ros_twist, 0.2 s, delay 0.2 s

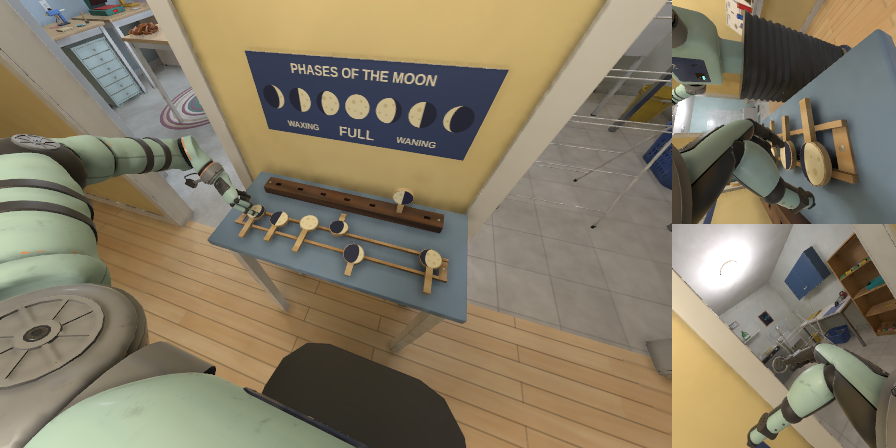R 482 -223 1317, 80 59 -5, 59 -81 -3, 81, tips 13 -10 103, 18 89 104, 3 90 105. L 458 435 854, 41 -35 -85, 65 76 0, 45, tips 13 0 104, 13 -78 106, 5 -37 62. Base. Head 20 46. Camera 138 28 1348, 54 23 -81, 34 -94 -5

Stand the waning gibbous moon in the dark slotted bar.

right_twist: {linear: {x: 0.000, y: 0.000, z: 0.000}, angular: {x: 0.00, y: 0.00, z: 0.00}}
right_gripper: {position: 0.081}
right_thumb: {thumb_x: 0.000, thumb_y: 0.000, thumb_z: 0.000}
right_index: {index_x: 0.000, index_y: 0.000, index_z: 0.000}
right_middle: {middle_x: 0.000, middle_y: 0.000, middle_z: 0.000}
left_twist: {linear: {x: 0.001, y: 0.002, z: -0.060}, angular: {x: 0.03, y: 0.02, z: -0.01}}
left_gripper: {position: 0.043}
left_thumb: {thumb_x: 0.000, thumb_y: -0.014, thumb_z: 0.000}
left_index: {index_x: 0.000, index_y: 0.008, index_z: 0.000}
left_middle: {middle_x: 0.000, middle_y: 0.000, middle_z: 0.000}
cmd_vel: {linear: {x: 0.000, y: 0.000}, angular: {z: 0.00}}
head: {pan: 0.00, tilt: 0.00}
